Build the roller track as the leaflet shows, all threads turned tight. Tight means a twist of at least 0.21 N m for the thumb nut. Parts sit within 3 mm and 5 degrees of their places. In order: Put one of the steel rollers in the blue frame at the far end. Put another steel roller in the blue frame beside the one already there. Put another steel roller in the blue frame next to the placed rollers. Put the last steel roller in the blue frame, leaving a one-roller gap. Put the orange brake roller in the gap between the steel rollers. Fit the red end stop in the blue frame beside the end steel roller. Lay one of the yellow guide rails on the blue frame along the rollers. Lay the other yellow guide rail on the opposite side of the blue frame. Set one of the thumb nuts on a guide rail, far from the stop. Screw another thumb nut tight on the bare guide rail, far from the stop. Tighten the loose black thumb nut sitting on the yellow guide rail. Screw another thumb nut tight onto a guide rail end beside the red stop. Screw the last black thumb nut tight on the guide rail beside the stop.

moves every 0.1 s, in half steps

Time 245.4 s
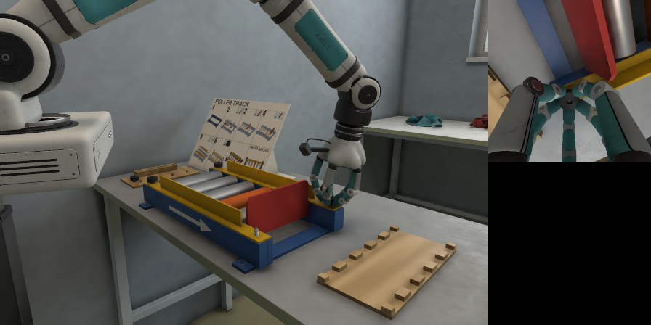C514 R551573448484598510558501581021t500478645i520493647m509515645r489512644l483491646e486447416

Ri473512480m486480485l525511483
hold
Ri473510480m488479485r512485489l524513483
R498498496502500501500
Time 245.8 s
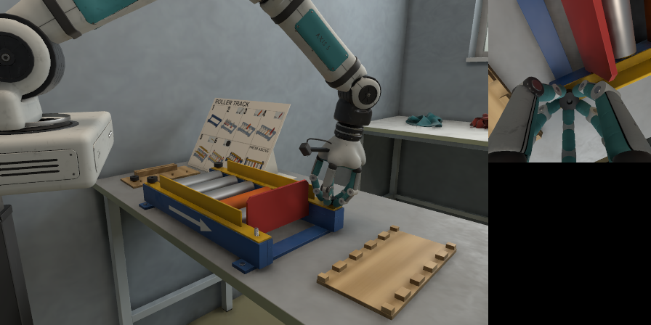C514 R552573448484598510558501581021t500478644i520493647m509515645r489512644l483491646e486447416

Ri472509480r512486490l524514483
hold
hold
hold
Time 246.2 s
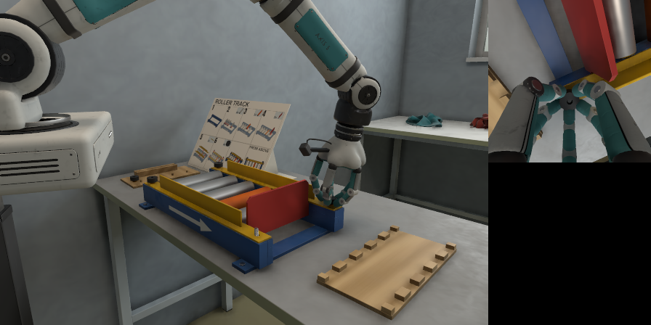C514 R551573448484598510558501581021t500478644i520493647m510514645r490513644l483492646e486447416

R497498498496526507500m488478485r512486490l524514482
R498498496489554510500i471509479
R496498495485580512500
R495498497484598514500i472510480r509485491l524512483
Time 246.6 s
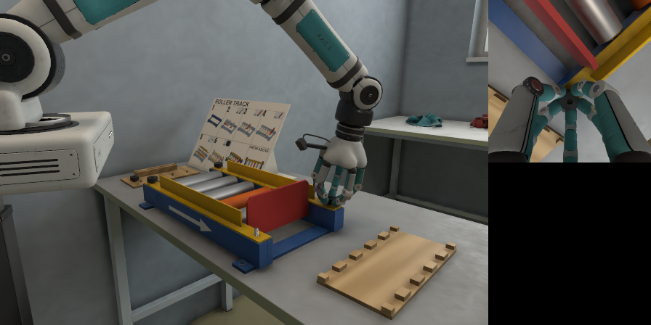C514 R552573448483598510587510548022t500477645i519490647m512513646r493514644l483495645e486447416

R495498497484606514500
R495498497481606514500i472513479m484481485r507484491l525509483
R495498497480606513500t500514492i474516479m483483485r505482491l526505483
R496498500480606513500i475518479m481484486r503481491l526502483
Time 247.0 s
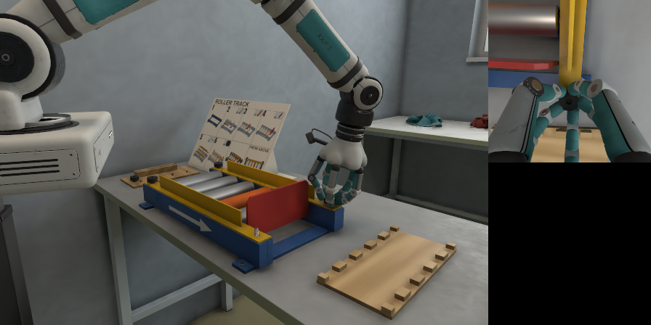C514 R551573447483598510594519471021t500478644i516487646m514510644r495516644l482498646e486447416

R496498500481606511500i476519480m481486487r502481492l527501483
R496498500481606511500
R496498500483606513500i477521481m481487488r501480491l529499482
R496498500483602513500i478522481m480488488r501479490l530498481
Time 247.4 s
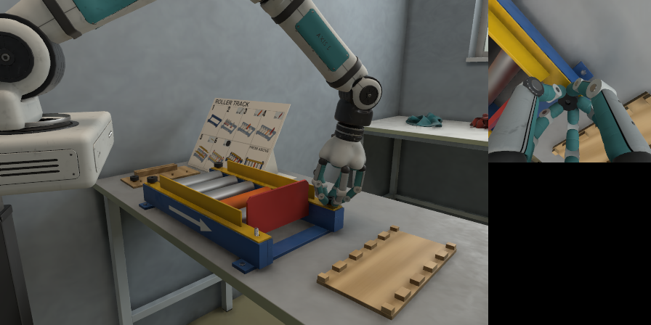C514 R551573447483598510545516412021t500478644i514486645m514509644r495517644l481499646e486447416

R497498501486578510500i480524482m480489489r499477490l531496481
R498498499507468497500i481526482m478491489r498476490l531494481
Ri482528482m477492489r497475489l531491481
Rl532491480
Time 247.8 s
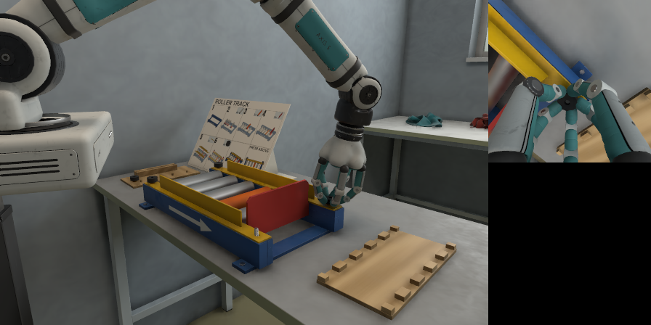C514 R552572447484598509550516415021t500478644i515488645m511511644r492516645l480496647e486447416

Ri481526481m481490489l533495478
hold
R495498497501506503500
R494500498498514506500i482526482m482490490r501476488l534494478
R494500498497522508500
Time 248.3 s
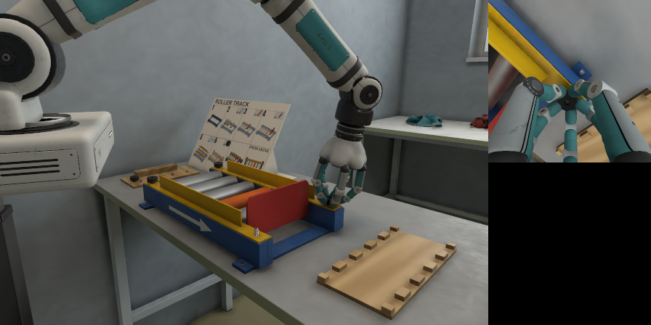C514 R552572447483598509548516414021t500478644i515488645m511511644r491516645l479496647e486447416

R494500498497526508500m481491490r500475488l535493477
R494500498497524505500
Rm480492490r500474487
hold
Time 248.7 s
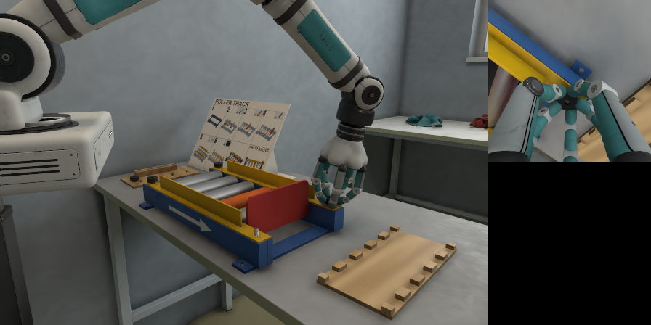C514 R552572447482598509536515408021t500478644i515488645m511511644r491516645l480496647e486448416

hold
R498498499500500500500i483526483m479493490l535494477
hold
hold
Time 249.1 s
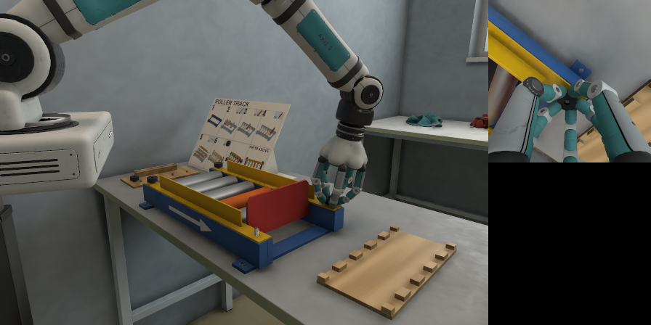C514 R552572447482598509538515409021t500478644i515489645m510511644r491516645l479496647e486448416

Rm479494490r501474486
R499498497500500500500
hold
Ri484526484m480494491r501473486
hold
Rt500510494i486519488m488492493r504480489l529500482
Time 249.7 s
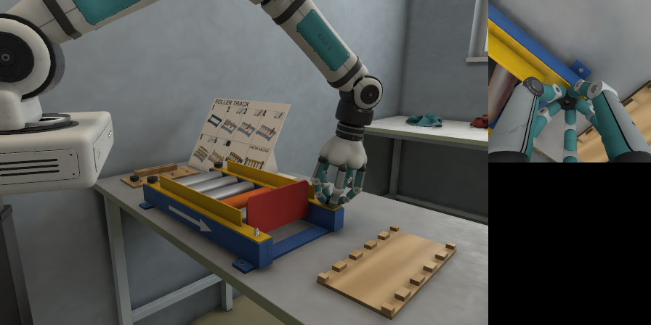C514 R552572447483598508540514409021t500478644i515489645m510512644r491515645l479495648e486448416

R496498500501508503500t500504498i495506497m495498498r501493497l510499496
R494500498502512504500t500499500i501500500m500501500r500501500l500499500
R494500498502510504500r499500500l499499500
R494498498t500499500i501501500m499501500r498500500
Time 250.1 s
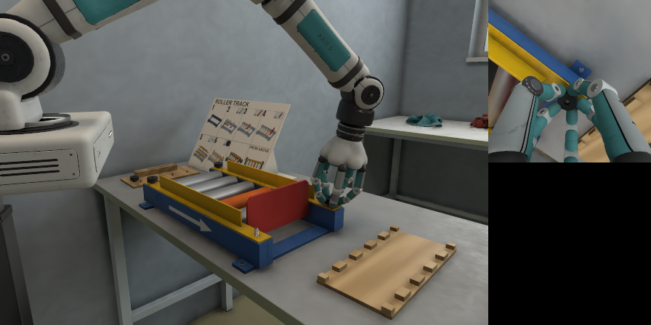C514 R552572447482598510535516408024t500476645i516486646m512512645r492518646l478496648e486448416

R494484498t500499500i501502500m499501500l499498500
R494466498t500498500i502501500m499502500r497500500l499498500
R491442504500498500500t500499500m498501499
R482426510500490500500t500500499i501500499m498500498
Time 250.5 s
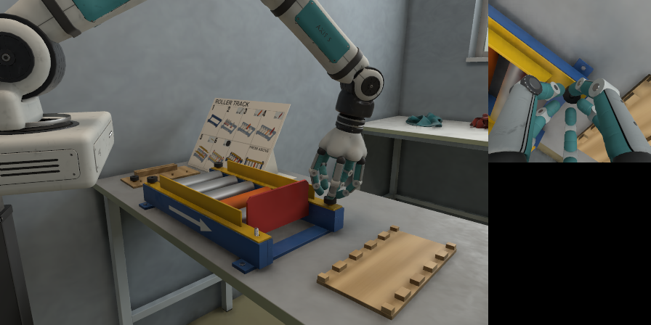C514 R550566448481598510535516408027t500475645i518488646m512514645r489518646l477494648e484444415

R459428524500474500500t500499501i506501500m502505500r496503500l497498499
R435442539498460499500i506503501m504506502
R417462552499450497500t500499502i506503501m504506502r496503501
R410476556499444497500
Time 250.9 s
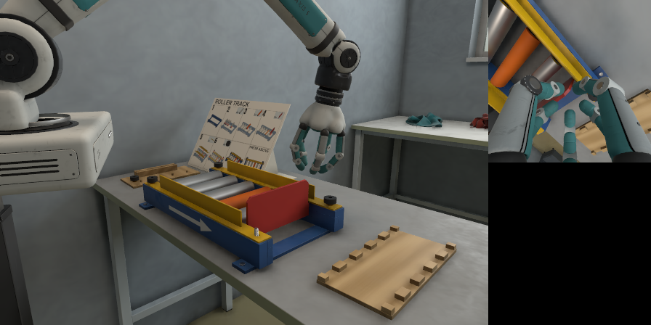C514 R538554456481598504558515420034t500474646i523490646m514519646r486521646l474493647e474433419

R407488557499442497500t500499501i502501501m502502501l500499500
R409494558499442497500
R407502557501442498500
R407506557502442497500m500501500
